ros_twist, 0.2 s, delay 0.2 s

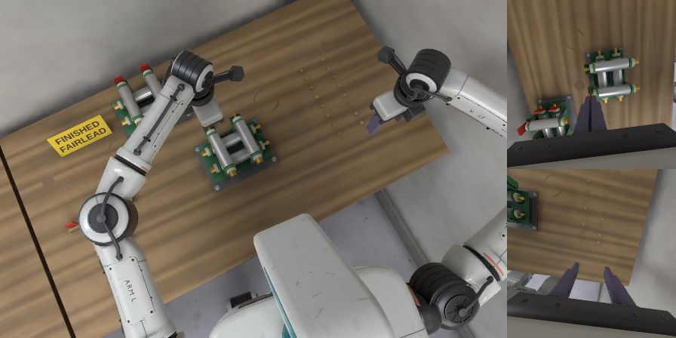R 419 -341 179, 0 0 -100, 15 -99 0, 60. L 566 53 153, 0 1 -100, -99 -15 0, 3. Base. Camera 187 57 1128, 23 -7 -97, -32 -95 -1

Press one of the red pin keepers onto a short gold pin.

right_twist: {linear: {x: 0.000, y: 0.000, z: 0.000}, angular: {x: 0.00, y: 0.00, z: 0.00}}
right_gripper: {position: 0.060}
left_twist: {linear: {x: 0.001, y: -0.002, z: -0.044}, angular: {x: 0.00, y: 0.00, z: 0.00}}
left_gripper: {position: 0.000}
cmd_vel: {linear: {x: 0.000, y: 0.000}, angular: {z: 0.00}}
